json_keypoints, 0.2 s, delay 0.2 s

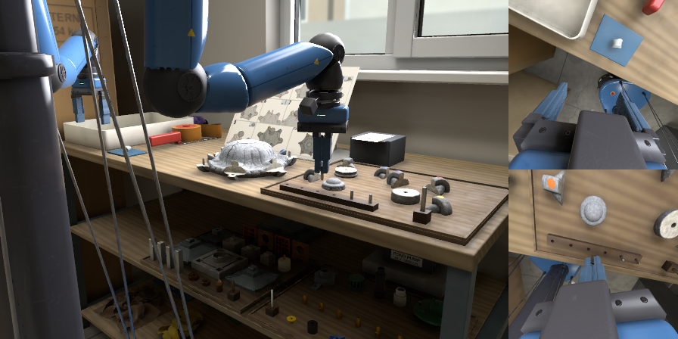R 321 -343 79, 0 0 -100, 16 -99 0, 5. L 438 414 121, 0 0 -100, 0 -100 0, 94. Base. Camera -498 -594 296, 87 43 -25, 44 -90 -1
{"right": {"points": [321.2, -342.1, 198.7, 319.3, -330.6, 78.7, 323.3, -354.8, 78.8]}, "left": {"points": [438.1, 413.6, 240.6, 438.2, 356.7, 120.6, 438.1, 470.7, 120.6]}, "base": [0.0, 0.0, 0.000]}

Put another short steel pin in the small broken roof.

{"right": {"points": [344.4, -247.7, 206.1, 343.0, -237.8, 86.1, 346.2, -257.6, 86.1]}, "left": {"points": [438.2, 413.9, 240.4, 438.4, 356.9, 120.4, 438.2, 470.9, 120.4]}, "base": [0.1, 0.2, 0.000]}
